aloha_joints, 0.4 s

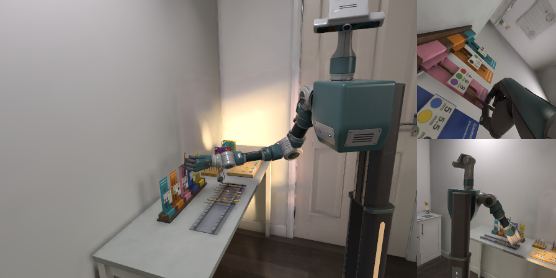R joints 0 37 -6 90 -9 13 -46, 619 -337 188, 92 -39 9, 39 92 3, 0, tips 18 35 106, 19 54 108, 7 43 69, -10 41 62, -22 40 56. Torso joints 793. Base. Camera 523 851 625, -3 -96 -26, -100 4 -5
[-0.001, 0.648, -0.104, 1.567, -0.164, 0.233, -0.795, 0.00, 0.018, 0.035, 0.106, 0.019, 0.054, 0.108, 0.007, 0.043, 0.069, -0.010, 0.041, 0.062, -0.022, 0.040, 0.056, 0.793, 0.000, 0.000, 0.000]

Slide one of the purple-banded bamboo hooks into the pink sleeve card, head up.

[0.013, 0.633, -0.121, 1.512, -0.169, 0.257, -0.795, 0.00, 0.018, 0.037, 0.105, 0.019, 0.053, 0.107, 0.007, 0.043, 0.070, -0.010, 0.041, 0.062, -0.021, 0.040, 0.056, 0.793, 0.000, 0.000, 0.000]
